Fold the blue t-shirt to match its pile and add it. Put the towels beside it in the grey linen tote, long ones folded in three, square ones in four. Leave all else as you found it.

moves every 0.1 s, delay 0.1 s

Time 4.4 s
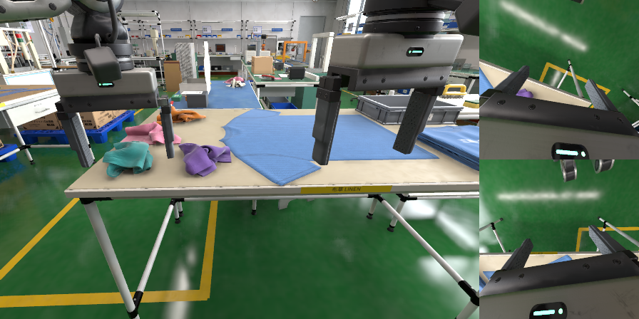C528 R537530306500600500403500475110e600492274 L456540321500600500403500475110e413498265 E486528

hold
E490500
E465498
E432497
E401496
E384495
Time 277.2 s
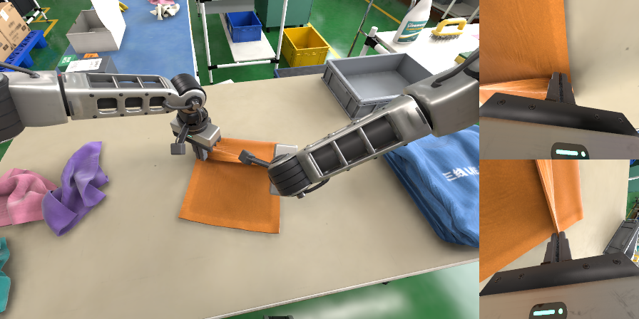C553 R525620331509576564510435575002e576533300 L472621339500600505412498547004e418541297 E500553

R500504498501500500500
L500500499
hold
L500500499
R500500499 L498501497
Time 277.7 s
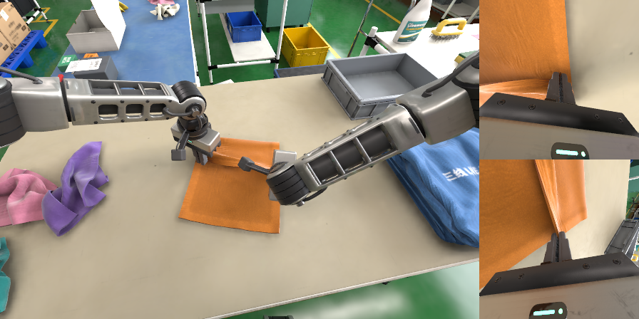C553 R525621331509576565510434575002e575534300 L472623338500600505412498547004e418541296 E500553

R500501498501500500510 L497502494500500499510
R500501498501500500505 L498502495500500499508
hold
hold
R500500500500500500506 L500500500500500501511
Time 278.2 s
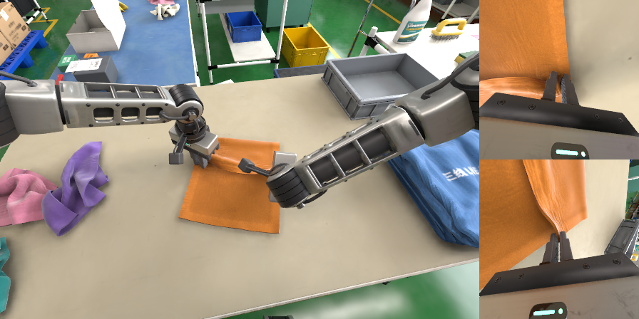C553 R525622330509575566510434574005e575534300 L471623336501600505412498547012e416541296 E500553

hold
hold
hold
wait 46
R500500500500500500505 L500500500500500500511
hold
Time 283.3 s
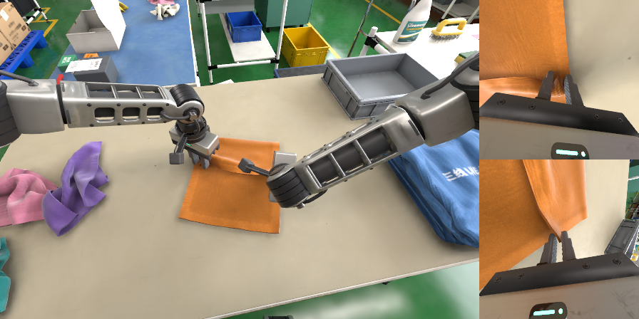C553 R525622330509575566510434574016e575534300 L471623336500600505412498547034e416541296 E500553

hold
hold
R500499499 L500498499
R499493493e498492502 L499491498
R498485486e499490502 L498483496e492488499
R497481483 L498479494
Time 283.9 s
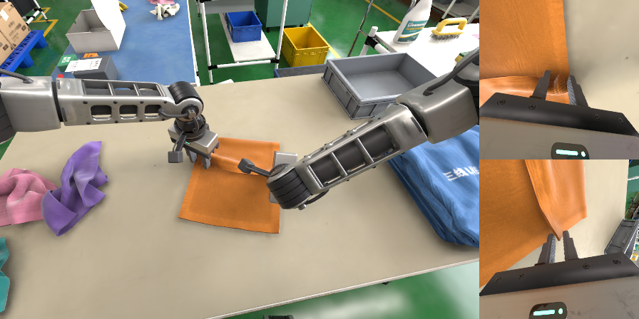C553 R524618327509575566510434574016e575531301 L471619335500600505412498547034e415538296 E500553

R498482484499500500504 L498479494500499500500
R498486486496500500500 L498484492500493499500
R498489487492500501504 L497488490499486499503
R498491487491500501500 L497490489499482500500
R498491487491500501504 L497491489499482500500
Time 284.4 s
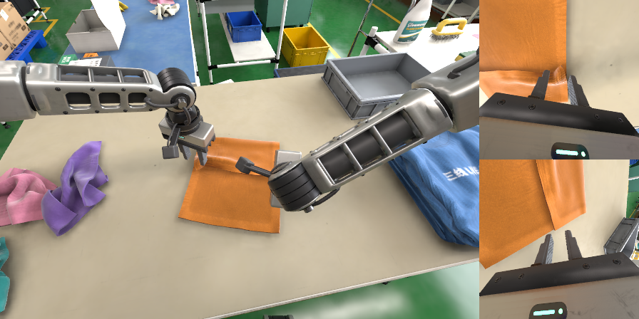C553 R523611319508581558511441580024e578526300 L470611331500600504405499532037e410534294 E500553

R498491488491500501500 L497491489498482500500
R498491487490500501504 L497490488498482499500
R498491487490500501500 L497490488499482499500
R498491487490500502504 L497491489499482500503
R498491488491500502500 L498491489499482500500
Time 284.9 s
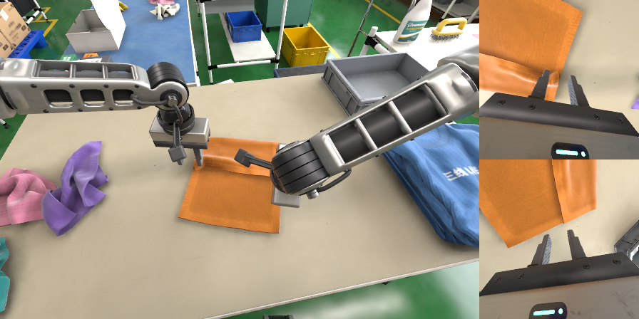C553 R522606312506590543512456589036e581521299 L468606325500600502400500499037e406532292 E500553

R499491488491501501504 L498490489498482500500
R498491487490500501500 L497490488498482499500
R498491488491500501500e502489498 L497491489499483499500
R499494493495500501500e502492498 L498495493499490500500
Le499496500
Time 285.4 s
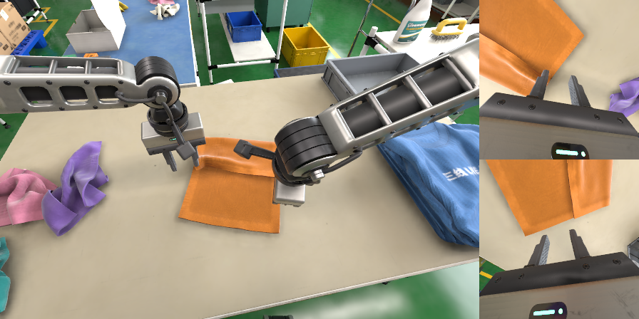C553 R521601307504595530513470594040e583516298 L467601319500600500405500470040e403531291 E500553

R500501500499500500500 L500500500500500500500
R500500500
hold
hold
hold
L507505511500504500500
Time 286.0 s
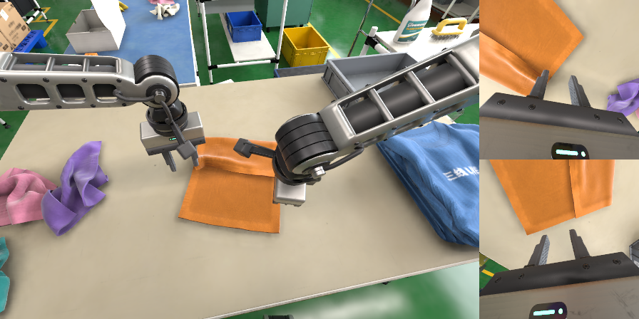C553 R521601306504596529513471595040e583516297 L467601319500600500405500470040e403530291 E500553

L513510521500508500503
L517512526500510500500
L517511526500510500500
L517511525500510500500
L517512525501510500500
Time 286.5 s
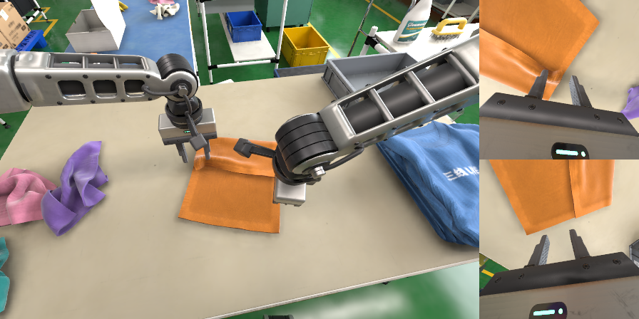C553 R521601306504596529513471595040e583516298 L474606330500600499401500485043e415533297 E500553

L517512526501510500500
L516513524500510500500
L510516514
L503521503501502500500
L499523498
